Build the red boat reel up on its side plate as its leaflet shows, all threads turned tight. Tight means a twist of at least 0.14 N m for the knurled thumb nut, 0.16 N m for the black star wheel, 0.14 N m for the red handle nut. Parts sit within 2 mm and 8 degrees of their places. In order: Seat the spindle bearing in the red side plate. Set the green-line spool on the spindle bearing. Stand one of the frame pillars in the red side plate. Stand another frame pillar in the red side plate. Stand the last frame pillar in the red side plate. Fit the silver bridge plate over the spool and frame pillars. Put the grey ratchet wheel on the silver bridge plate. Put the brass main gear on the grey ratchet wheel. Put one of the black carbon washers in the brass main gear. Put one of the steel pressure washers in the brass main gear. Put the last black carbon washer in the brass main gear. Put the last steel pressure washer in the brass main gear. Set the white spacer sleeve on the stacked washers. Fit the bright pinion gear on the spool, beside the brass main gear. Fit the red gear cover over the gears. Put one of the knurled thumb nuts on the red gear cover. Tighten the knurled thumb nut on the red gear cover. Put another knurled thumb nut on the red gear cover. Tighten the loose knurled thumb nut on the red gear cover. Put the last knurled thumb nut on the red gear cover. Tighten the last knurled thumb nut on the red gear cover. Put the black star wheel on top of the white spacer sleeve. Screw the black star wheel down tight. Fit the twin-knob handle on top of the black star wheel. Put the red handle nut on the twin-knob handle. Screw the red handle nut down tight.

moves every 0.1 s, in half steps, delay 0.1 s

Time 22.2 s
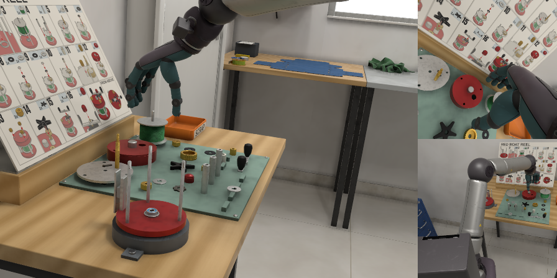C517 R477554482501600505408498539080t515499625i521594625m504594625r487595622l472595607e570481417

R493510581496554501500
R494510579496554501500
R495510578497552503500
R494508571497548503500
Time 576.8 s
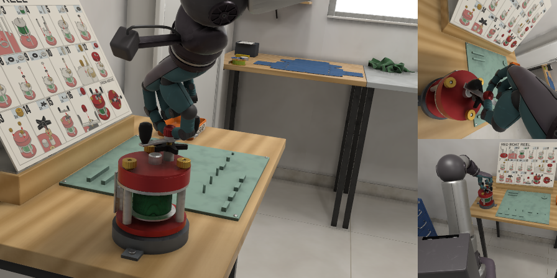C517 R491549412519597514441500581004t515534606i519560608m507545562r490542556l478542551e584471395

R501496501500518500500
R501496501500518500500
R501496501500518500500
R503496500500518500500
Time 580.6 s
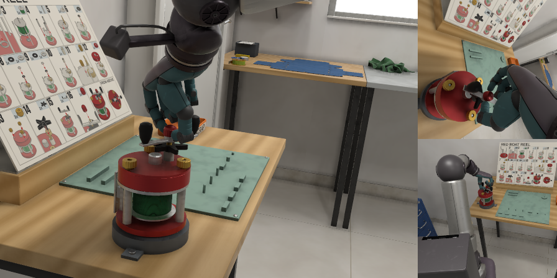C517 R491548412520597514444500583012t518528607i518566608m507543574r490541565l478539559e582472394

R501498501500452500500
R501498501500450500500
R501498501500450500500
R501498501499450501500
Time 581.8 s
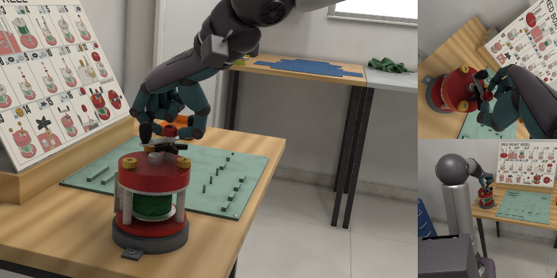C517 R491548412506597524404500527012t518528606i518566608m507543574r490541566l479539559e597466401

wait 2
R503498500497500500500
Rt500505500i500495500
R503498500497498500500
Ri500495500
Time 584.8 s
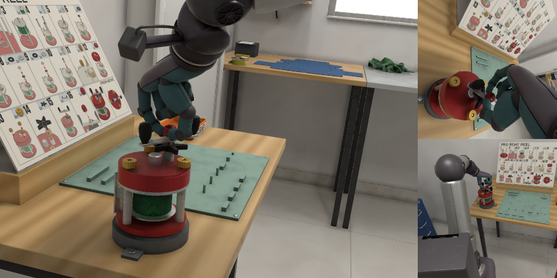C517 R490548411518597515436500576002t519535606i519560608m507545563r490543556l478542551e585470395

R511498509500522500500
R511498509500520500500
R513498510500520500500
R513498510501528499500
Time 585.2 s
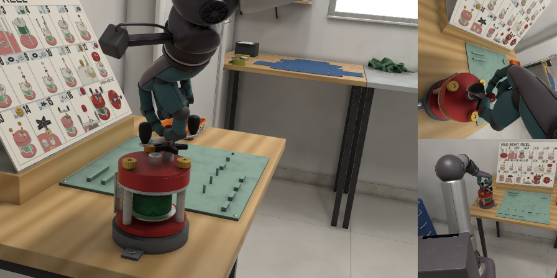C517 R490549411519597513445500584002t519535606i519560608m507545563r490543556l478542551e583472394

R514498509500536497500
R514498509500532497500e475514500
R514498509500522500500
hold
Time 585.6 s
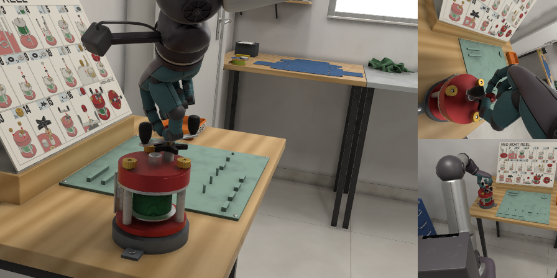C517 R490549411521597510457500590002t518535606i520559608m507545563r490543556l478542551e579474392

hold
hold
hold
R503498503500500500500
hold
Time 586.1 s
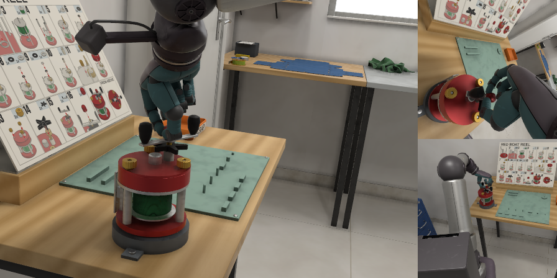C517 R490549411521597509461500592002t518535607i520559608m507545563r490543556l478542551e578474393

hold
hold
R501500501500500500500
hold
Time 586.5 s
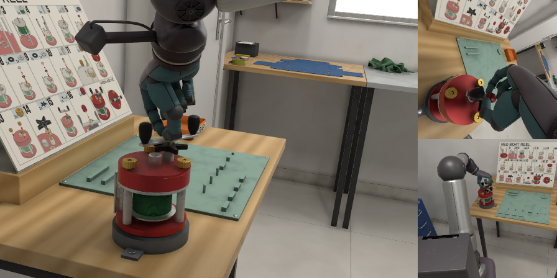C517 R489549411521597509460500592002t517535607i519559608m507545563r490543556l478542551e578474393

hold
hold
R501498501
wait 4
Rt503512493i502488493
Rt500501499i500499499
Rt500498500i500502500
Rt500495500i499505500
Rt500492501i499509500m500499502r500499502l500499501
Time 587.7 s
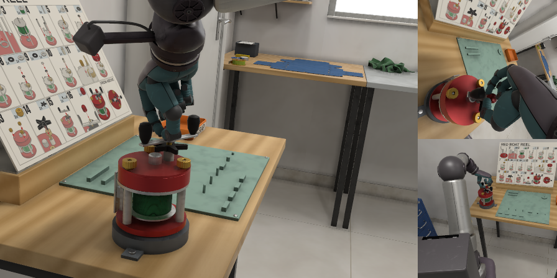C517 R489549410522597509460500592001t517535606i520557607m507545563r490543556l478542551e577475393

Ri498509500m500499506r500500504l500498503
Rt501497500i498506500r500499504l501498506
R501500501i499501500m500500506r500498507l500499504
R506500503500494500500m499500505l500500502
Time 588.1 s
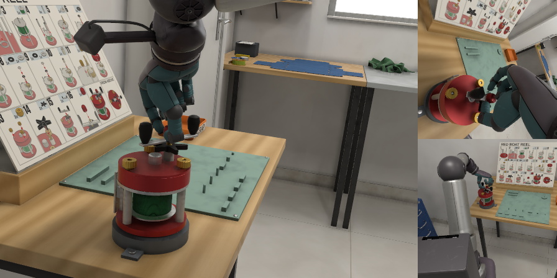C517 R489548411522597509460500592013t517528607i518567607m507543568r490542559l478540554e577475393

R516498507500484500500m499500504r500499504l500500502
R518496510500470500500m500500503r500500502
R517496509500460500500
R508498506500454500500m500500501r500500501l500500501
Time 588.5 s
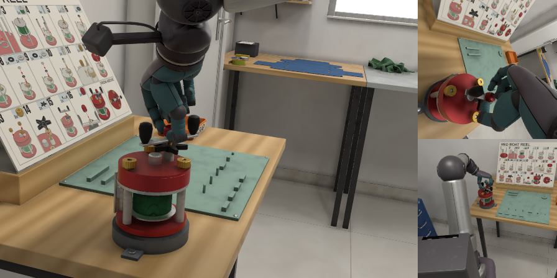C517 R491549411521597511454500589012t517528607i518566607m506543573r490540565l478540557e580473394

R504498501500452500500
R501500501500452500500l501500501
R501498501500452500500
R501498501500452500500
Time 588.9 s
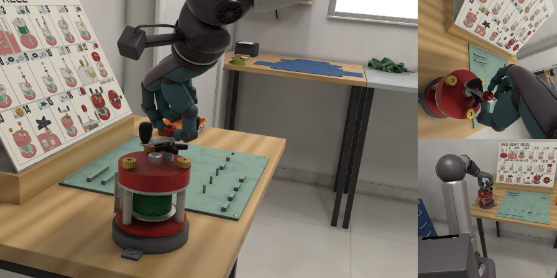C517 R491548412518597515434500575012t517528607i518566607m506543574r490540566l478540558e586470396

R501498501500452500500l500499501
R501498501499450501500
R501498501499450501500
R503498503499450501500
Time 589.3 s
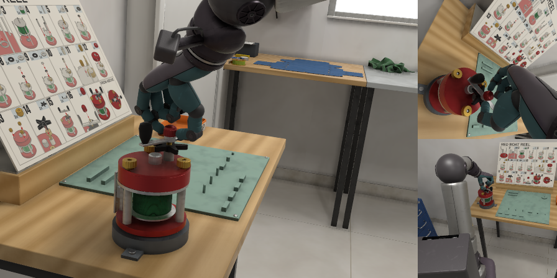C517 R491548412514597520417501555012t517528607i518566607m506543574r490540566l479539559e592468398

R501498501501452501500
R501498501501458501500
hold
R501498501499486501500
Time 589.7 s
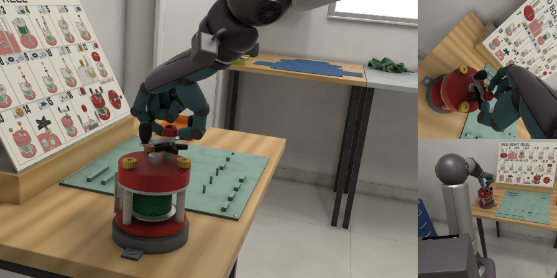C517 R491548412508597523405500532012t517528607i518566607m506543574r490540566l479539560e597466400

hold
hold
hold
hold
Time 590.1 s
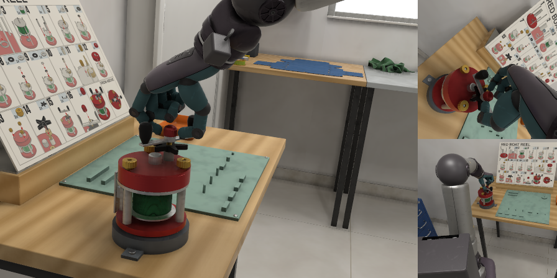C517 R491548412506597523404500526012t517528607i518566607m506543574r490540566l479539560e598466401

Rt500505500i500496501
hold
Ri500495500
Rt500501500i501494500
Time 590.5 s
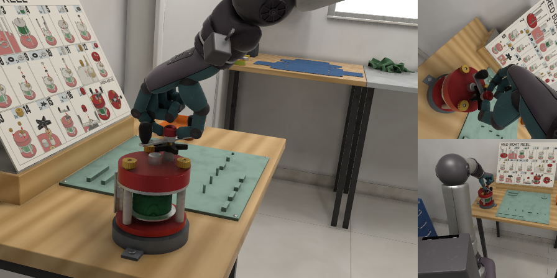C517 R491548412506597523404500526007t517532607i518563608m506543574r490540566l479539560e598466401

Rt501500498i501496498
Rt501510494i502488493m500500498r500500498l500501498
Rt502519489i504481487m500500497r500500497l501500497
Rt503521488i505480486m500500497l501501497
R503496500500506500500t503521488i505478486m500500497r500500497l501501497
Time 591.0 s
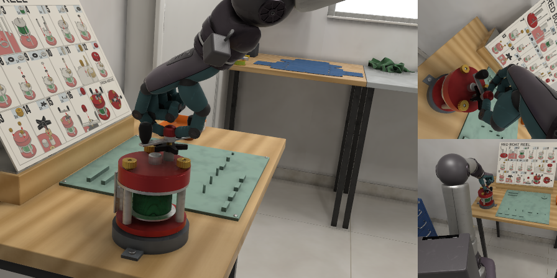C517 R491549412506597523404500526004t517533605i518561608m506543572r490540564l479539557e598466401

R503496500500520500500t503522488m500500497r500500497
R503496500500534500500i505477485m500500497l500500498
R503498500500544500500t503522487m500500497r500500497l500500498
R501498501501548501500
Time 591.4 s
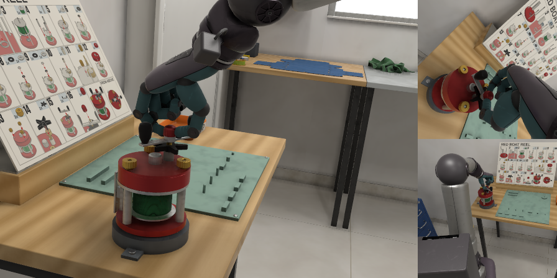C517 R491548412509597522407501536004t516534606i518561608m506543568r490540561l479540555e596466400

R503498503501548501500m500500497r500501497l500501498
R504498501500544500500
R503498500500536500500m500500497r500501498l500501498
R500496492500526500500
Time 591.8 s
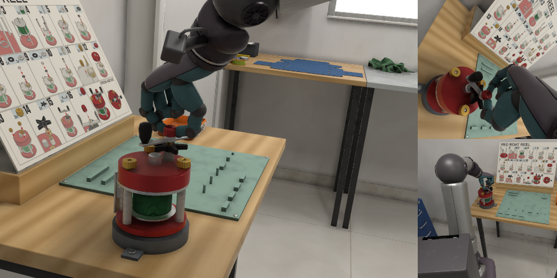C517 R491549413514597519419500558001t515535606i519558607m506543565r490541558l479541552e592468398

R499496493500520500500t506521486i504481486m500501498r499501499
R499496493500516500500
R499496493500516500500
R499498493500520500500i504481487m500501500r500502499
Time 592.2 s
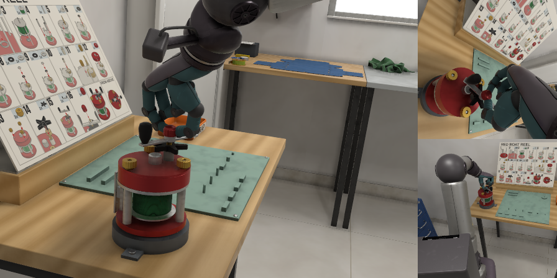C517 R492549413516597517426500567001t514535606i519558607m506544563r490542557l478541551e589469397

R499498493500530500500
R499496493500538500500
R500496492500544500500
R493496484500544503500t506520487i504481487
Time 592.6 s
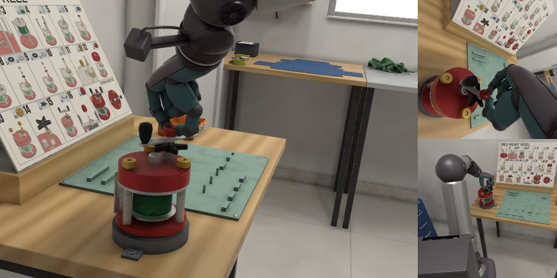C517 R493549414519597515438501579000t514540603i519553605m506545563r490543556l478541551e586470395

R490494482499546501500
R490494482500540500500t507517489i504481488
R492496483500526500500
Rt508518487i505480486
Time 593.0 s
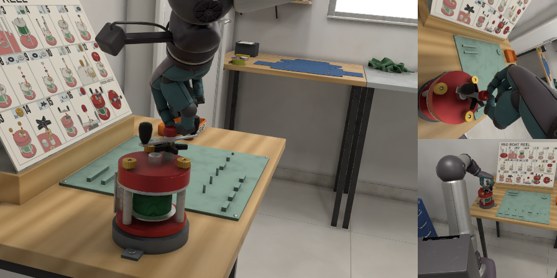C517 R493549414522597509459500591000t513543604i519552606m506545563r490543556l478541551e581472393

R492498483500504500500t508519486i505479484
hold
Rt509519485i505478483
Rt509520485
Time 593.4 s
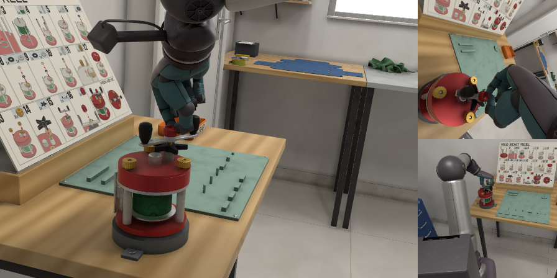C517 R493548414522597509463500593000t512545605i519552607m506545563r490543556l478541551e579473393

R493500484
R496500490t510520484i506478482
R500498492t510518485i505478482
R504498493
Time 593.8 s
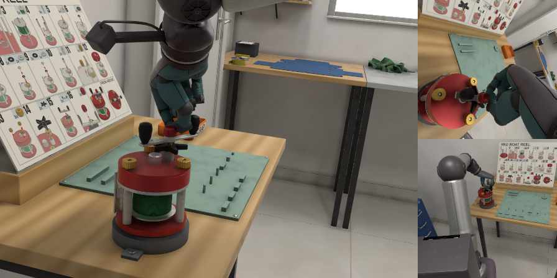C517 R493549415522597509464500593000t511550604i520549606m506545563r490543556l478541551e579474393

R506496494t510515488i505482485e506496509
Rt507503497i502494494m500499504r500498503l501499503
Rt503486502i498512500m500497506r500498507
Rt503479503i498519501m500499510r500498506l501498507
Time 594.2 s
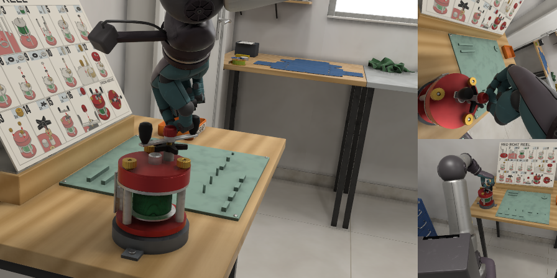C517 R493548415522597508463500593000t511549604i520549606m506544565r490542558l479541552e580473394

Rt505480503
Rt504485503r500500502
Rt504492501i499503501m500500502r500500502l500500502
Rt502497500r500500502
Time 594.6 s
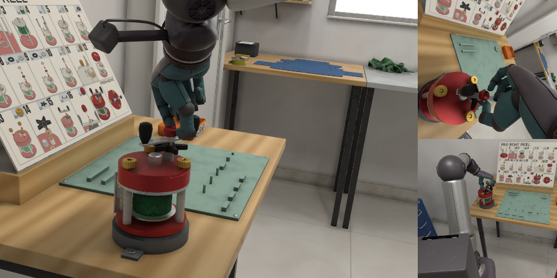C517 R493548413522597509462500593013t515528607i518566607m506544573r490541563l479539558e580473394

R500500500t502500499m500500501r500500502l500500501
R499500496
R494500491t500501500r500499501
R493500487
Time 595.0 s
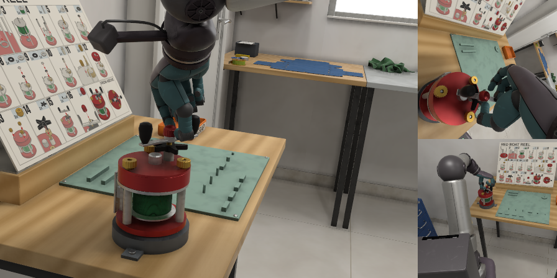C517 R493548413522597509462500593014t518527606i517567608m506543574r490541565l479539559e580473394

R494498489500494500500t500501500i500498499
R496498493500480500500i500499500
R499498496500466500500
R500498500500456500500
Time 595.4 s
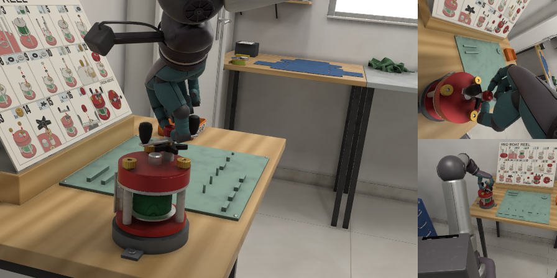C517 R492548412522597510457500590013t517527606i517566608m506543574r490540566l479539559e579473393

R501498501500452500500
R501498501499452501500
R501498501499452501500
R501498501499452501500
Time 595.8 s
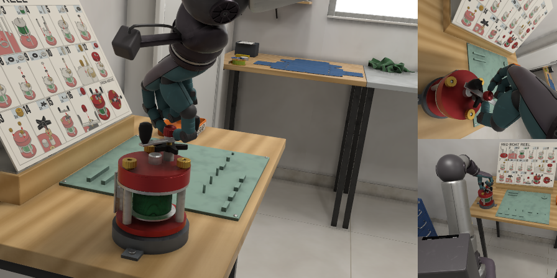C517 R491548412519597515436500577013t517527606i517566608m506543574r490540566l479539559e585471395

R501498501500450500500
R503498503500450500500
R501498501500450500500
R501500501500452503500
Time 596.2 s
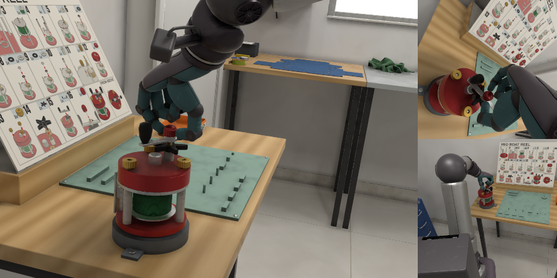C517 R491548412515597519418501558013t517527606i517566608m506543574r490540566l479539559e590468397

R501498501500452503500
R501498501499452501500
R501498501500458500500
R503498503500472500500
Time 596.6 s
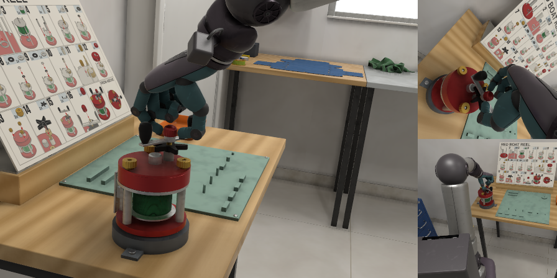C517 R491548412509597522406500535013t517527606i517566608m506543574r490540566l479539559e596466400

R501498501
hold
hold
hold
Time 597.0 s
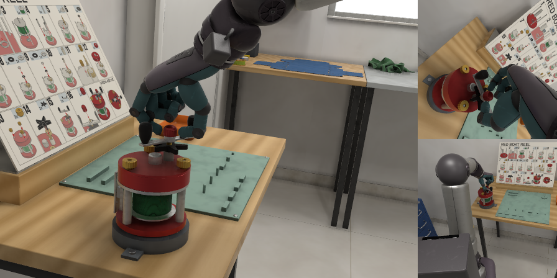C517 R490548412507597523404500526013t517527606i517566608m506543574r490540566l479539559e597466401

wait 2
Rt500504500i501495500
hold
Rt500504500i501495500
Ri500500499
hold
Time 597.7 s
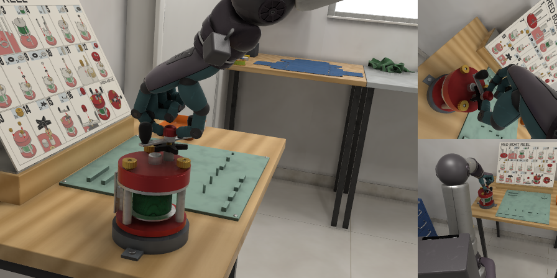C517 R491548412507597523404500526007t517531606i518562608m506543574r490540566l479539559e598466401

Rt501505497i501492496m500500499r500500499l500500499
Rt502514492i503483491m500500497r500500497l500500497
Rt503521488i505477486l501500497
Rm500500497r500500497
Rt502518490i504480488m500500497r500500497l501501498
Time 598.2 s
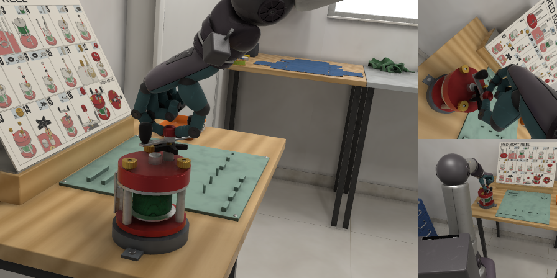C517 R490548412506597523404500526005t518533606i518561608m506544572r490540563l479539557e597466401

Rt502517490i504481488m500500497l501500498
Rt502519489i504479487m500500497r500500497l500500498
Rt503521487i505477485m500500497r500500497l500500498
Rm500500497l500500498
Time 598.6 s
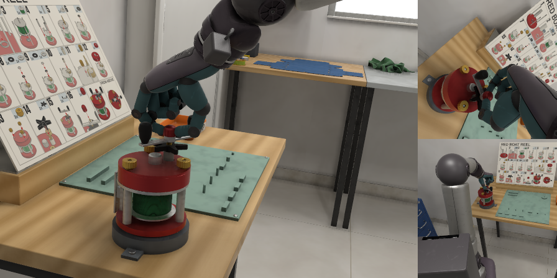C517 R490548412506597523404500526005t518533606i519561608m506544568r490540560l479539554e598466401

Rm500500497r500501498l500501498
R503500500500502500500i505477484m500500497l500501498
R503500500500514500500
R503500500500528500500m500501498r499501499l500501499
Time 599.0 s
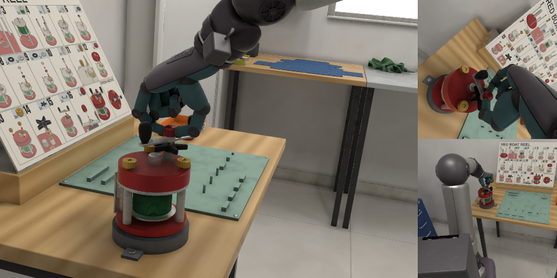C517 R490548412506597523404500527005t518533606i518561608m506544564r490540558l479541552e598466401

R503500500500540500500
R504500501500544500500
R504500501500536500500r500501499
hold
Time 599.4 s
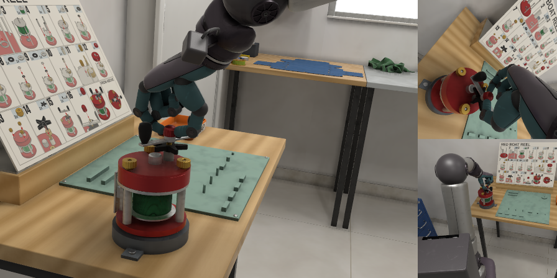C517 R491548412510597521410500544005t516533606i518561608m506545563r490541557l478541551e595467399

hold
hold
hold
hold
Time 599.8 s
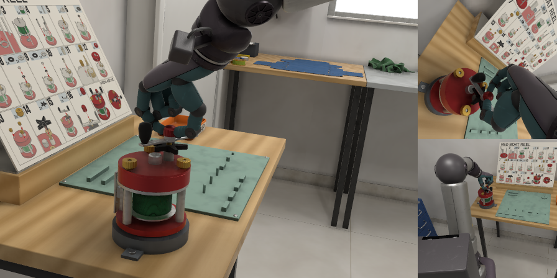C517 R491548412512597521413500550005t516533606i518561608m506545563r490542556l478541551e593467398

R503498500500516500500
R503498500500530500500
R503498500500542500500
R501498499500544500500
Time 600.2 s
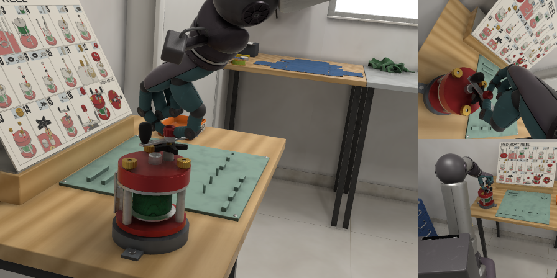C517 R491548412514597519418500557005t517533606i518561608m506545563r490542556l478541551e592467398

R501498499500534500500
hold
hold
hold
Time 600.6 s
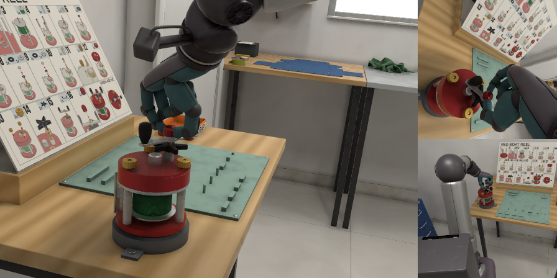C517 R491548412517597517429500570005t515533606i518561608m506545563r490542556l478541551e588469396

hold
hold
R503498500500516500500
R501500499500530500500
R501500499500542500500
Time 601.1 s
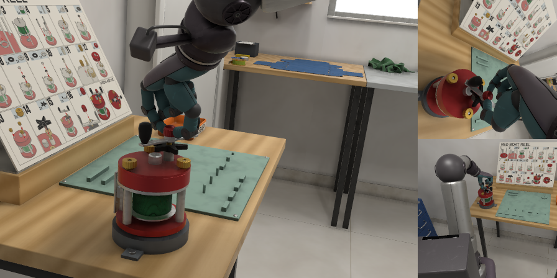C517 R491548412518597516431500573004t515533606i518561608m506545563r490542556l478541551e588469396

R501500499500544500500t506521486i505478485r500501499
R503500497499534501500
R500498497
R500498497500510500500
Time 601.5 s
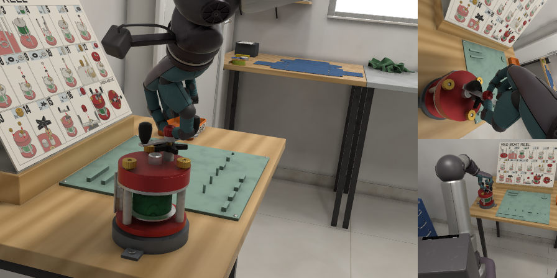C517 R492549412520597512448500585004t515534606i518560607m506545563r490543556l478541551e583472394

hold
hold
hold
R500498497500512500500
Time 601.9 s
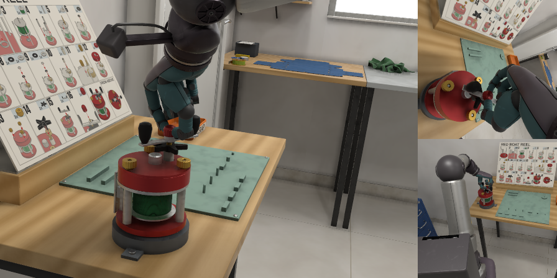C517 R492549412521597512450501587003t514534606i518560607m506545563r490543556l478541551e582472393

R499498499499522501500e479512501
R499498499500530503500
R499498499500534503500
R500498497501526501500t508521486i504479487
